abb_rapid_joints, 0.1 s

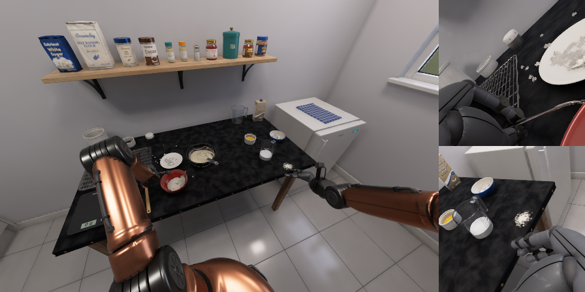R joints 12 34 9 115 -46 -15 97, 562 -89 239, 25 87 -43, 80 -44 -41, 81, tips 13 -10 103, 18 89 104, 3 90 105, -11 90 102. L joints 51 46 -3 101 12 -37 -10, 399 616 48, 21 19 -96, -46 -84 -27, 0, tips 13 -39 102, 20 -42 105, 5 -42 103, -9 -36 47. Torso joints 142. Camera 57 35 759, 68 31 -66, 41 -91 0
T_ROB_R: MoveAbsJ [11.6,33.6,8.7,114.9,-45.7,-15.2,97.3], vmax, fine, tool0;
T_ROB_R: g_MoveTo 80.6;
T_ROB_R: Set_thumb [12.5,-10.3,103.3];
T_ROB_R: Set_index [17.8,89.0,104.3];
T_ROB_R: Set_middle [3.3,89.6,105.3];
T_ROB_R: Set_ring [-10.6,89.9,102.2];
T_ROB_L: MoveAbsJ [50.8,45.7,-3.0,101.4,12.0,-37.2,-9.8], vmax, fine, tool0;
T_ROB_L: g_MoveTo 0.0;
T_ROB_L: Set_thumb [12.8,-38.5,102.0];
T_ROB_L: Set_index [20.3,-41.6,104.5];
T_ROB_L: Set_middle [4.6,-41.8,103.3];
T_ROB_L: Set_ring [-8.7,-36.2,47.0];
Set_torso [141.8];

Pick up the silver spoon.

T_ROB_L: MoveAbsJ [50.8,45.8,-3.0,101.3,12.0,-37.2,-9.7], vmax, fine, tool0;
T_ROB_L: Set_thumb [14.9,-51.1,96.1];
T_ROB_L: Set_index [18.1,-34.7,101.2];
T_ROB_L: Set_middle [4.4,-37.1,100.8];
T_ROB_L: Set_ring [-8.7,-35.5,47.2];
